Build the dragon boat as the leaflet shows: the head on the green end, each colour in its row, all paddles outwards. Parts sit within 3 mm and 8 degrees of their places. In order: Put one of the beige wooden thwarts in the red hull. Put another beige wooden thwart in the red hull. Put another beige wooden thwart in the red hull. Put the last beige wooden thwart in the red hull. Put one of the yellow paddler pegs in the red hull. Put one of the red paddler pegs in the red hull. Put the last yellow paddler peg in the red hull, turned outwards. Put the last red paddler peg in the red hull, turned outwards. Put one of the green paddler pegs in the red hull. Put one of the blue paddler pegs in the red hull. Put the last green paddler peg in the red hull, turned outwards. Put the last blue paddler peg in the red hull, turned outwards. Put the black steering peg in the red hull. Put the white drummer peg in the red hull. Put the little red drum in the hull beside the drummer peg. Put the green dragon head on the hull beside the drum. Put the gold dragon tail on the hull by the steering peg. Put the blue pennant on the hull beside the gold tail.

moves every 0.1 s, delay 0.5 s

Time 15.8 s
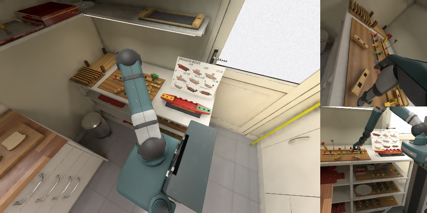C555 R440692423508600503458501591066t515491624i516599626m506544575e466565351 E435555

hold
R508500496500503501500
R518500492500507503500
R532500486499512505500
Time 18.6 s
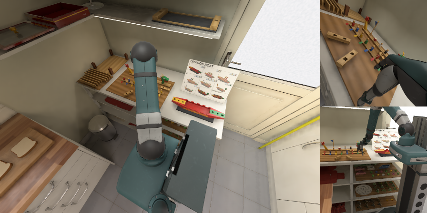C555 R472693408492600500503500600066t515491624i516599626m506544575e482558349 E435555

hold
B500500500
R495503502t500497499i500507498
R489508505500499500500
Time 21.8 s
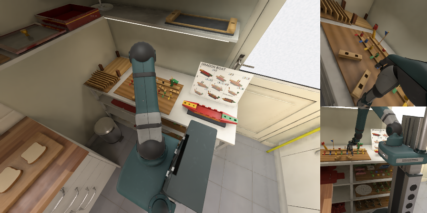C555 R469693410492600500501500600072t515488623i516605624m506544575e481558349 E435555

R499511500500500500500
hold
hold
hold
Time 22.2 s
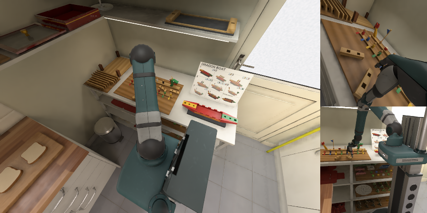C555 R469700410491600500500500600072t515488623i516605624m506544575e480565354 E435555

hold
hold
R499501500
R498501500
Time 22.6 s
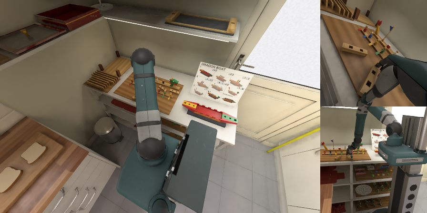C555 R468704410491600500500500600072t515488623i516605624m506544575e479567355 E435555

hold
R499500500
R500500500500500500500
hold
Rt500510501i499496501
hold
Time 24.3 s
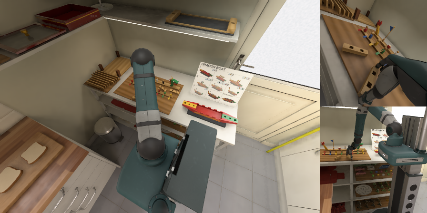C555 R468704410491600500500500600061t515495624i515598626m506544571e479568355 E435555

R499500500t501520502m500500497
R499495500
R500489500m500500497
R501484500
R505481499500501500500
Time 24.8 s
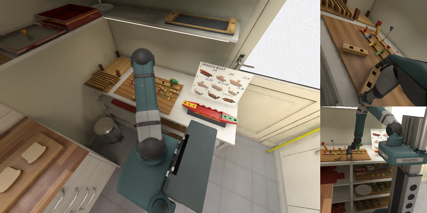C555 R468704410491600500500500600062t515495624i515600626m506544567e479567355 E435555

R517481497500503499500
R530483495500504498500
R541487494500506498500
R548491492500507497500
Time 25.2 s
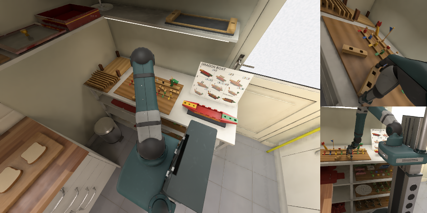C555 R468701410491600500500500600062t515496624i515600626m506544564e479564353 E435555

R552493492500508497500
R552493492499508497500
R552493492499508497500
R553493492499508497500
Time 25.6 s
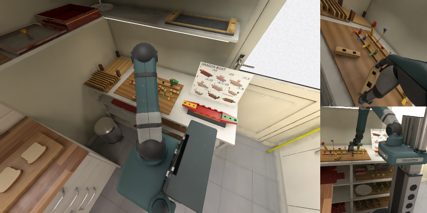C555 R477693409492600501505500600061t515496624i516600626m506544563e486558349 E435555

R554493491499508497500
R554493491499508497500t502520502i499482503m500501500
R553494491499508497500
R553494492499508497500
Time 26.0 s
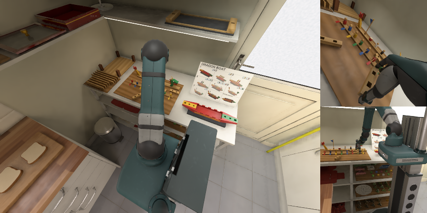C555 R498690405496600501517500599061t515496624i516600626m506544563e496554345 E435555

R551493492499507497500
R547494492499506497500
R540495493499505498500
R532496494499504498500
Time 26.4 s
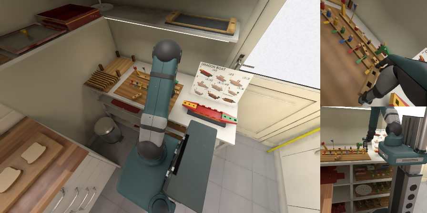C555 R520687401500600500529500596062t516496625i515600625m506545563e507552341 E435555

R522497496500503498500
R513498497500502499500t499519502i501481503
R507499498
hold
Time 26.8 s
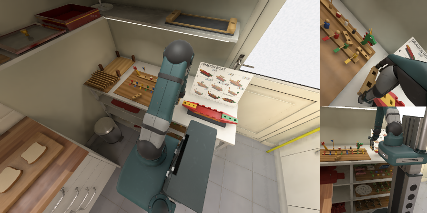C555 R541684398504600498539500592062t516496625i514600625m506545563e515552337 E435555

hold
hold
B496500500
B485500500
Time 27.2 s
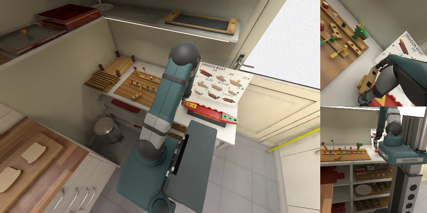C555 R548683397505600497542500591062t516495625i514599626m506545563e517552335 E435555

B469500500
B456500500
B448500500
B445500501
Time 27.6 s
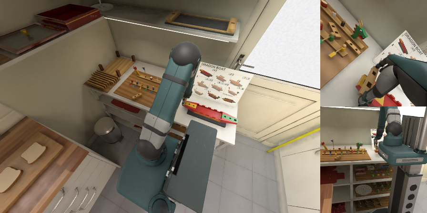C555 R549683397506600497542500591062t515495624i514599626m506545563e518552335 E435555

B448500501
B457500500
Ri502483503 B471500500
B487500500
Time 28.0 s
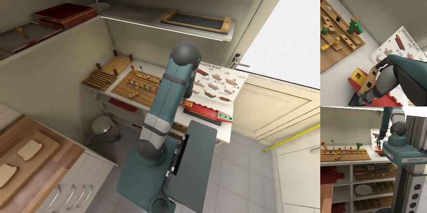C555 R549683397506600497542500591062t515495624i514599626m506545563e520552334 E435555

hold
hold
hold
hold
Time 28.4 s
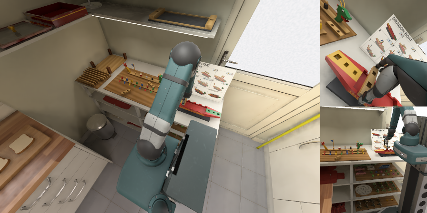C555 R548683397505600497542500591062t515495624i514599626m506545563e517552335 E435555

R497502503500499500500
R493505506500498500500
R493509506500498500500
R495511504
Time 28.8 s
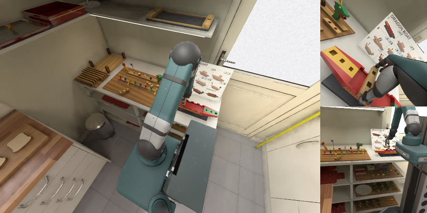C555 R549683397506600497542500591062t515496625i516600626m506545563e517552335 E435555

R497509502501499500500
R498507501
Rt501520501i499482502
R500501500500500500500
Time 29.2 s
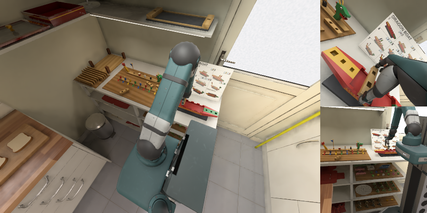C555 R547685398506600497541500591062t515496625i516600626m506545563e517554337 E435555

hold
hold
hold
hold
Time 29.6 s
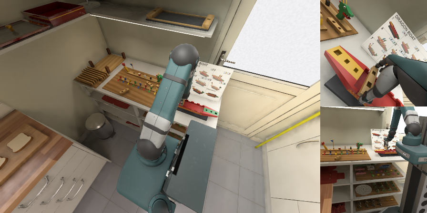C555 R546689399506600498540500592062t515496625i516600626m506545563e518556340 E435555

hold
R500500499501500500500
R501500498502501499500
R502500497503502499500
R502500496504502499500
R501501497503501499500
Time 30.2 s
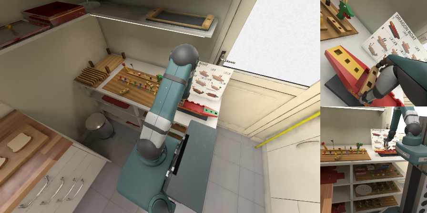C555 R546689399506600498540500592061t515496624i515599625m506545563e518556340 E435555

R500503498
R500505500
R501503501
R501501502
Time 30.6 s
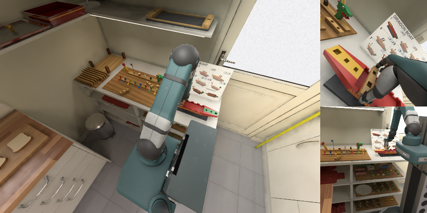C555 R547689398507600502542495591061t515496624i515599625m506545563e518556339 E435555

R501500502499500501500
R501501502497500502500
R501501501496500502500
R500500501496500502500
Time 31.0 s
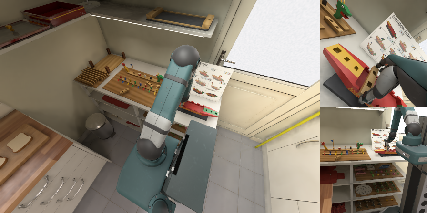C555 R547690398508600503542494591061t515496624i515599625m506545563e519557340 E435555

R500500500
R499501500
R498502500
R497501501500499500500
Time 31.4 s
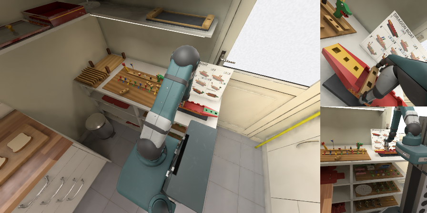C555 R547691398506600499542498591061t515496624i515599625m506545563e519557340 E435555

hold
R498500501
R499501501
R499502500
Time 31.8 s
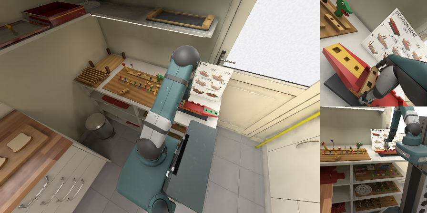C555 R547691398504600497542501591061t515496624i515599625m506545563e519558341 E435555

R500503500
R500503500
R501502499
R502502499
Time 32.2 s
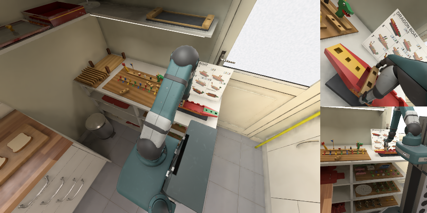C555 R546691399505600497541501591061t515496624i514599625m506545563e518558341 E435555

R502502499500501500500
R502502499
R501503499
R501503500
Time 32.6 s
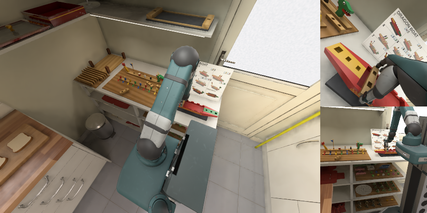C555 R547692399505600497541501591061t515496624i514599625m506545563e519558341 E435555

R501503500
R500503500
hold
hold
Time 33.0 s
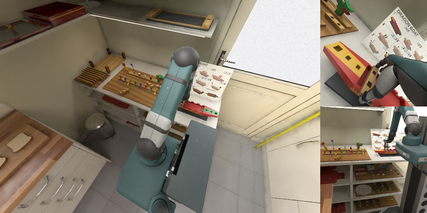C555 R547693398505600497542501591061t516496624i515599625m506545563e520559342 E435555

Rt500514502i500488503
Rt500504501i500497501
Rt500499500i500501500
Rt500497500i500502500
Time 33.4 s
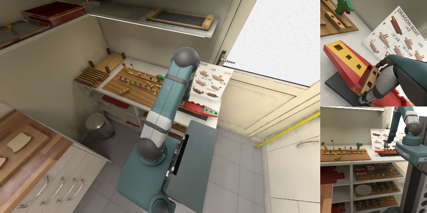C555 R547694399504600497542501591061t515496624i515599625m506545563e520560342 E435555

Rt500497500i500502499
Rt500498500
R500499499
R500493499
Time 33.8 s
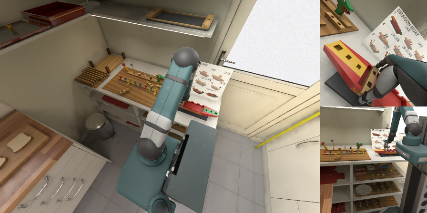C555 R547694399504600498542500591064t515495624i514602625m506545563e520560342 E435555

R498485500500499500500i501502499
R495479503500498500500
R490479507500496499500t500499500i500503499m500499502
R480486515499492498500m500499505
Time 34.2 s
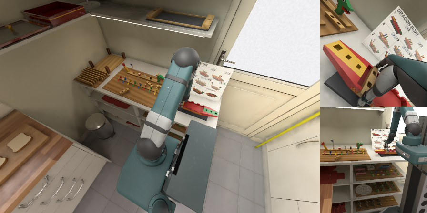C555 R547694398505600497542500591068t515491624i514603625m506545563e520560342 E435555

R469492523499488497500i500502499m500498507
R461496528500485496500m500499507
R457498531500484496500m500500506
R456500531500484496500
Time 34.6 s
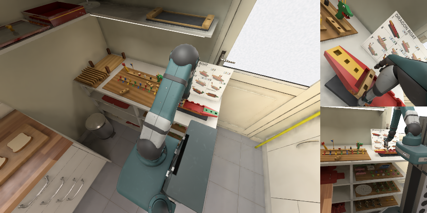C555 R545686400505600498539500592067t515491624i515600625m506545563e516554339 E435555

R455500531500484496500
R455500531501485496500
R455500531501485496500
R455501530501485496500
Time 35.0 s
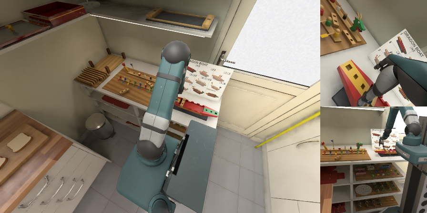C555 R530684411511599498519500598065t515490624i515598626m506543572e508555342 E435555

R455500531501486496500
R456500530501486496500
R456500530502487496500
R456500530502487496500
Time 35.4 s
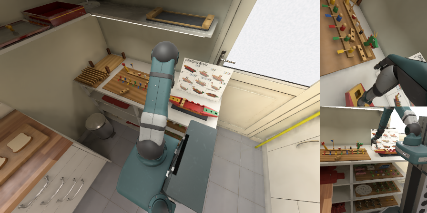C555 R512684425518598502495499600066t515490624i515598626m506543574e499558348 E435555

R456500530502487496500
R456500530502488496500
R456500530502488496500
R456500530502488496500
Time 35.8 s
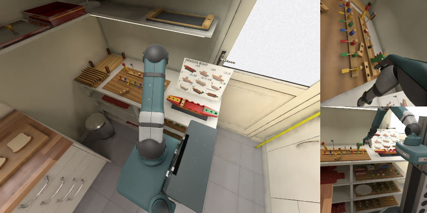C555 R494684438523597508474499597066t515490624i515598626m506543574e491563353 E435555

R456500529503489496500
R456502529503489497500
R457503529503489496500
R459505528502490496500
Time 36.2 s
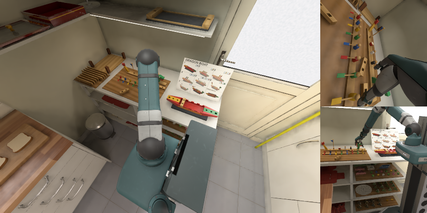C555 R476684452527595514456499590066t515490624i515598626m506543574e482571358 E435555

R463506525502491497500
R469506520503493498500
R477505516503495498500
R484504511502496499500
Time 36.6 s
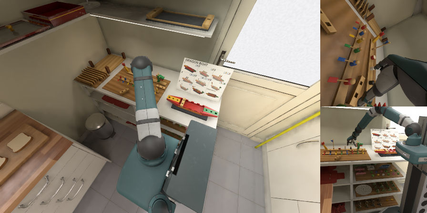C555 R458685465530593522441500581066t515490624i515598626m506543574e474583362 E435555

R490503506
hold
hold
hold
